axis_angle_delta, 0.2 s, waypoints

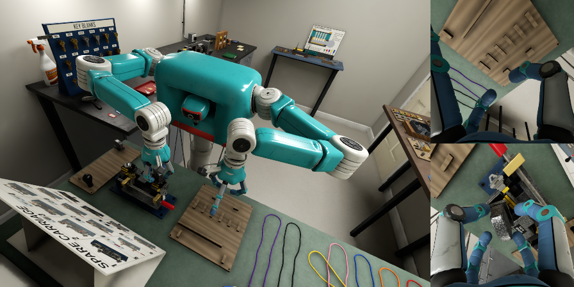R 417 46 154, 0 0 -100, 4 -100 0, 47, tips 0 -30 123, 30 0 123, 0 31 123, -30 0 123. L 374 271 170, 1 0 -100, 0 -100 0, 27, tips 0 20 111, 95 0 110, 0 -20 111, -96 0 109. Base. Camera 750 343 661, -73 -26 -64, -43 89 14

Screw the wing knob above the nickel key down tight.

right position: 0.0 0.1 0.0; rotation: 0.00 0.00 1.00 52.7; gripper: 4.7; thumb: 0.0 0.0 0.0; index: 0.0 0.0 0.0; middle: 0.0 0.0 -0.1; ring: -0.1 0.0 0.0
left position: 0.0 0.1 0.1; gripper: 2.7; thumb: 0.0 0.0 0.0; index: 0.1 0.0 -0.1; middle: 0.0 0.0 0.0; ring: 0.0 0.0 0.1
base: 0.0 0.0 0.0
